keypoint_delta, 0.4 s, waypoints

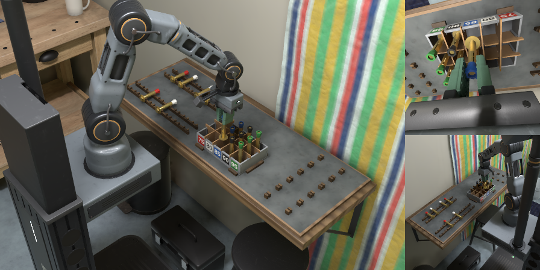R 81 1043 1313, -2 100 -3, -66 1 75, 15. Base. Camera 1216, 1 65 76, 100 -1 0

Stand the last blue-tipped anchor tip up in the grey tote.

R499530500500500505507500497 B500500500
